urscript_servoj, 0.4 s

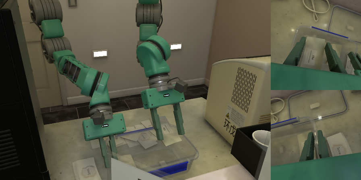R joints -34 30 -14 78 152 61 1, 605 121 61, 64 24 -73, 34 -94 -1, 12. L joints -1 -3 13 101 138 97 -9, 543 280 122, 50 20 -84, 37 -93 0, 56. Torso joints 433. Base. Camera 1047 181 510, -90 0 -44, 0 100 0
servoj([-0.5851, 0.5251, -0.2447, 1.3565, 2.6602, 1.0616, 0.0116]) # right
rq_move(226) # right
servoj([-0.0094, -0.0501, 0.2268, 1.7711, 2.4169, 1.6967, -0.1516]) # left
rq_move(119) # left
set_torso([0.433])
set_base([0.000, 0.000, 0.0000])

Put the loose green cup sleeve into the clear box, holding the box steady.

servoj([-0.5855, 0.5258, -0.2448, 1.3556, 2.6579, 1.0618, 0.0073]) # right
rq_move(231) # right
servoj([0.0083, -0.0120, 0.1398, 1.6339, 2.5330, 1.4599, -0.0662]) # left
rq_move(123) # left
